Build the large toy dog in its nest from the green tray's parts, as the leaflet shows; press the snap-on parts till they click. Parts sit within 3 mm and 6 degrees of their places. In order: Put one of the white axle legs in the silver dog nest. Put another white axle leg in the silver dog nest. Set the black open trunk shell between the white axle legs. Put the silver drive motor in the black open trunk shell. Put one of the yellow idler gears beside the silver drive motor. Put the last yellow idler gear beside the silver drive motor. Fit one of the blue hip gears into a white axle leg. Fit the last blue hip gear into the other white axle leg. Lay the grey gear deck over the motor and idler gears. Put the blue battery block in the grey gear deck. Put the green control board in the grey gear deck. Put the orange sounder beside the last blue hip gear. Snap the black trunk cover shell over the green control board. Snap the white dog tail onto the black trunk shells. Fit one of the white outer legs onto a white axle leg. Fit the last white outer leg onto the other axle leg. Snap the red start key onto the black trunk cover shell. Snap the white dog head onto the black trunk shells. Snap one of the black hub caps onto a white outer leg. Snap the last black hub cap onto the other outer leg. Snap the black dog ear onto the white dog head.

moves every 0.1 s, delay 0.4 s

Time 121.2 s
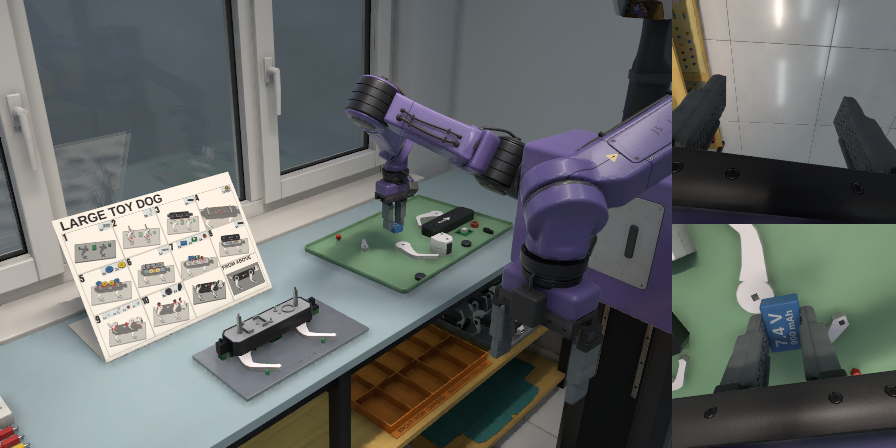C524 R533666618500600501420500440029e516567552 L557614399500600500560500420094e631531425

R448486430499467500500e528491442
R448486430499468500500e529494448
R448486430499468500500e528496455
R448486429499468500500e527498462
R448487429499467500500e524500468
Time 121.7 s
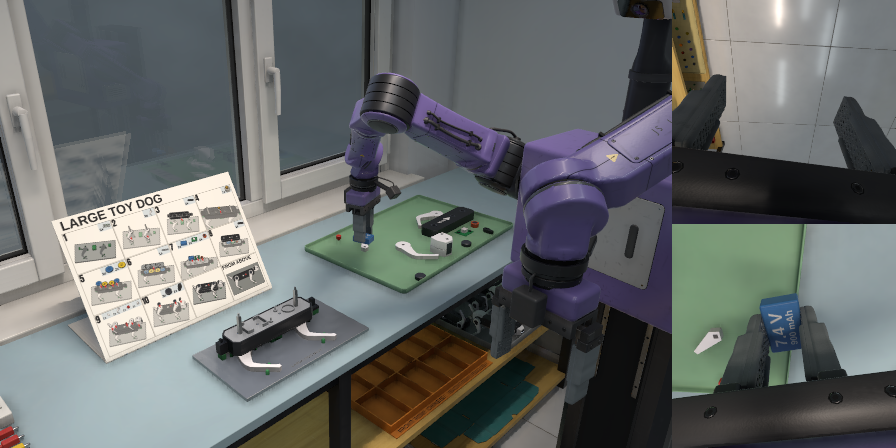C524 R512660589500600501456501410029e522561521 L557614399500600500560500420094e631531425

R448489429499467500500e519502475
R448492429499468500500e513505480
R448496429499468500500e507509485
R448498428499468500500e502512489
R448500429499468500500e497514493
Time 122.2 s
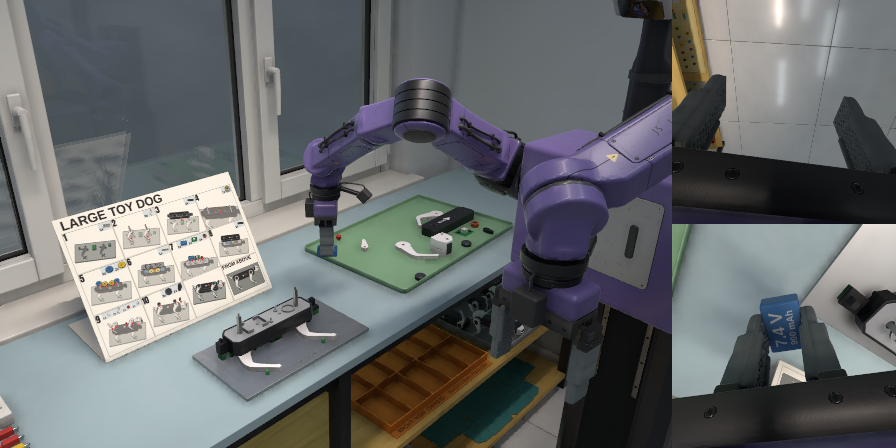C524 R490654559500600501502501400029e534560501 L557614399500600500560500420094e631531425

R450500431499469501500e492516497
R454502437499471501500e488518500
R463509449499477501500
R473518463499483501500
R485528479
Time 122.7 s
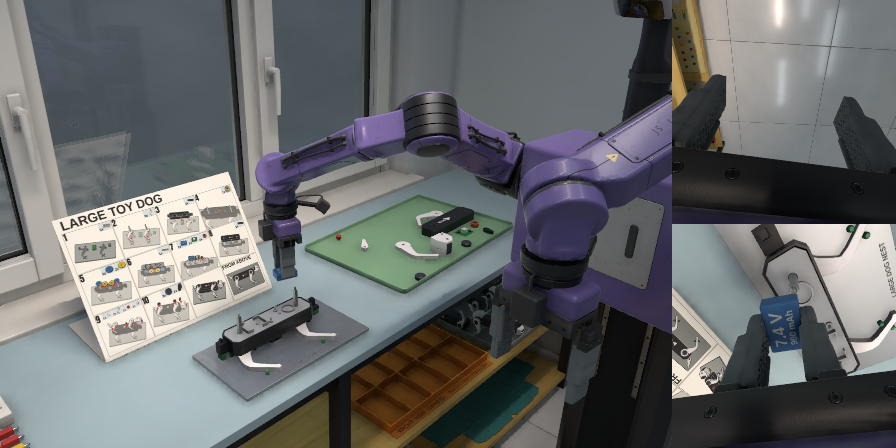C524 R468653530501600501547500412029e537564495 L557614399500600500560500420094e631531425

R492532490499495501500
R497528497
R499519500
R500510500
hold
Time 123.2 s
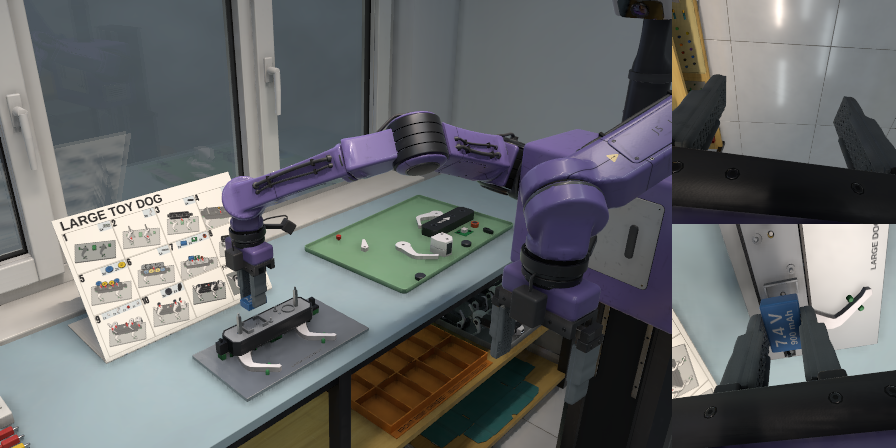C524 R456659512501600500569500428029e532572495 L557614399500600500560500420094e631531425

hold
hold
hold
R500501499495501499500
R500502498490501498500e492497511
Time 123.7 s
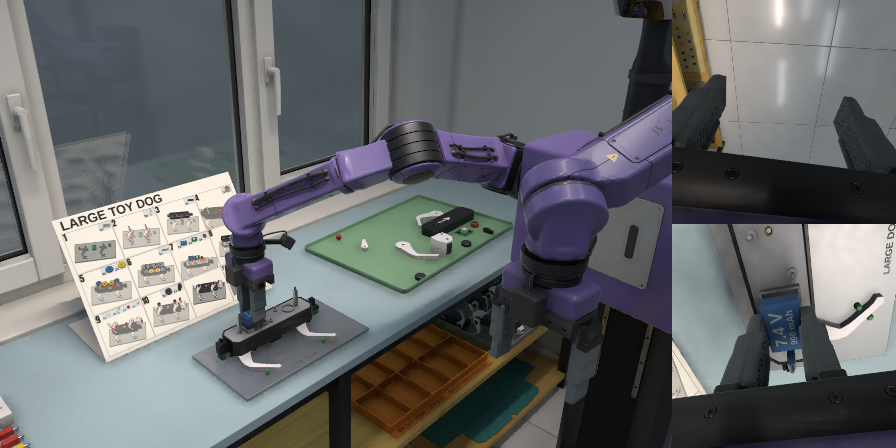C524 R455666512500600500570500429029e529576495 L557614399500600500560500420094e631531425

R500502499488501498500
R500501500489500498500
R500502500493500499500
R500502500496500499500
R500502501
R501502503500500500500
R501502503504500501500
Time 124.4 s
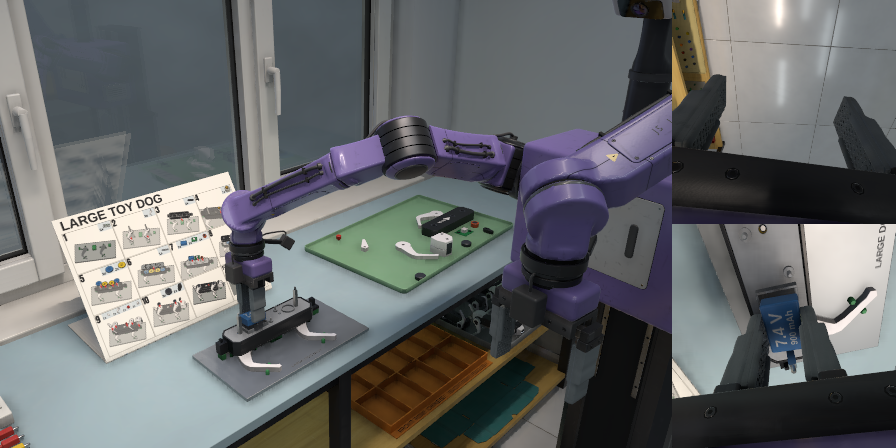C524 R455666512502599489569490429029e527574499 L557614399500600500560500420094e631531425

R501502502508500502500
R500502500511500502500
R500503499512500502500
R500504499
R500504499505500501500
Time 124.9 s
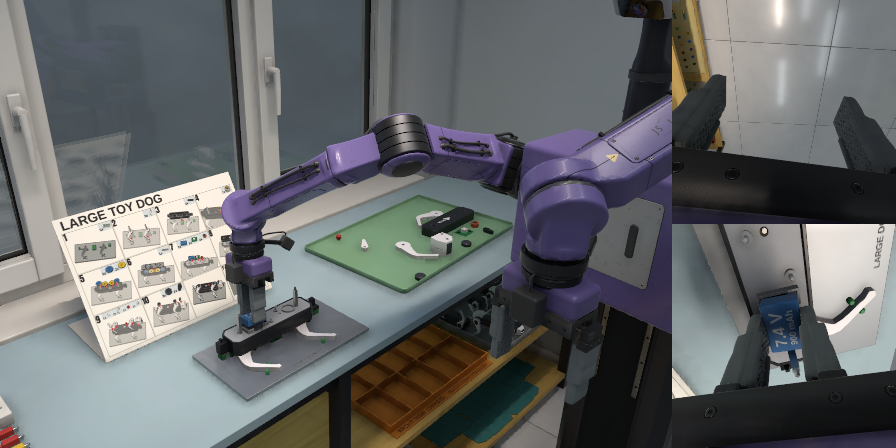C524 R455667513502599486569488429029e526574501 L557614399500600500560500420094e631531425

R500504499
R500504499
hold
hold
hold
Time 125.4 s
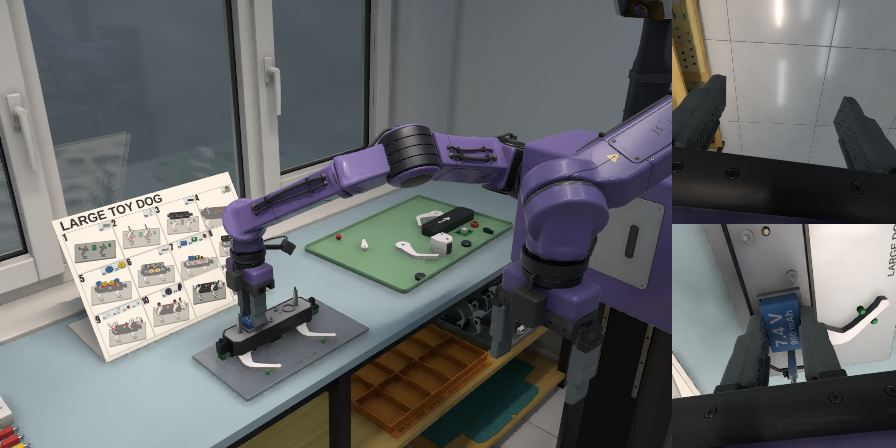C524 R455669512500600499570499428029e529577496 L557614399500600500560500420094e631531425

R500499500
R500498500
hold
R500498500500500500517
hold
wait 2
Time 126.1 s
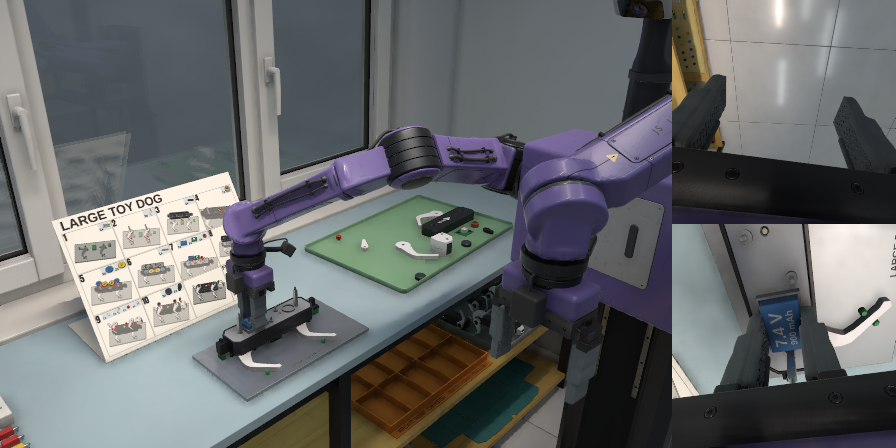C524 R455670512500600500570500428029e529578495 L557614399500600500560500420094e631531425

R500499500
R500494500
R501488501
R505483505500501500500e506491497
R511483511500503500500
R523487523500507500500
R535493536500512500500
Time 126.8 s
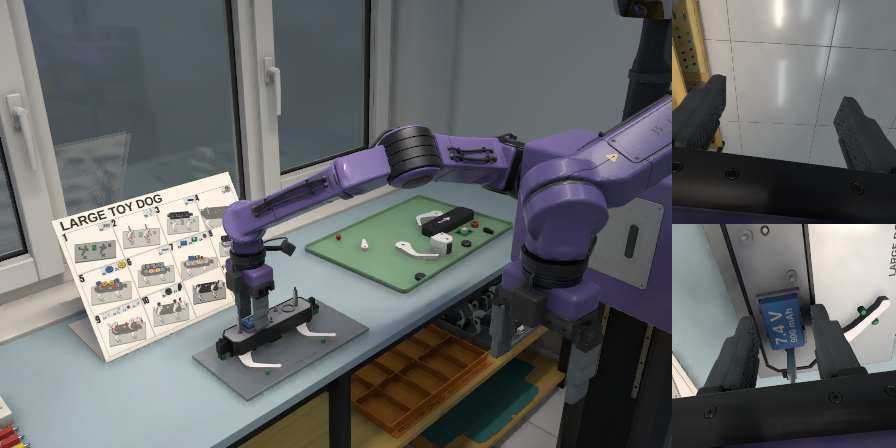C524 R455669512500600500570500428046e529577495 L557614399500600500560500420094e631531425

R547498550500516499500e515480496
R554499557500518499500e513481498
R558500562500519499500e510483501
R560500562500519499500e506483505
R560500562500520500500e502485509
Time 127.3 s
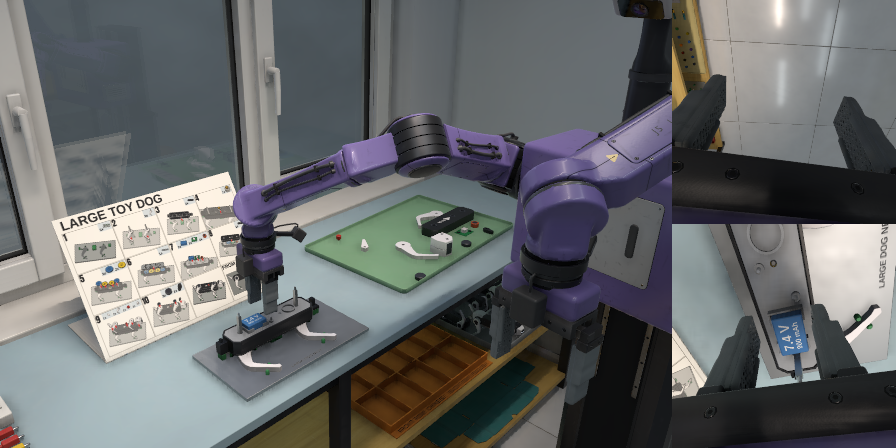C524 R461663519499600500564500423046e533571494 L557614399500600500560500420094e631531425

R560500562501520499500e497486513
R560500563501520499500e492488518
R560500563501520499500e486490523
R560500563500520499500e482493528
R560500562500520500500e478495534
